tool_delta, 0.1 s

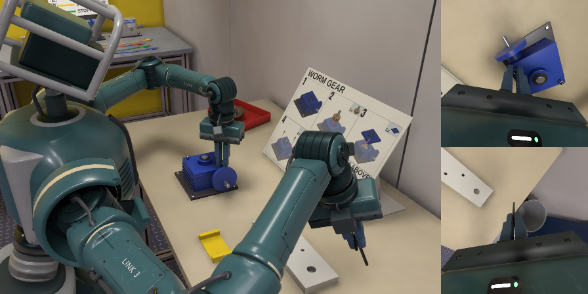R 222 482 573, 40 90 17, 90 -36 -24, 4. L -4 590 1032, 0 100 1, -94 -1 34, 8. Base. Camera 666, -1 47 88, 100 2 0

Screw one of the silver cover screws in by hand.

R500500500500500500496 L501500500499501561492 B500500500
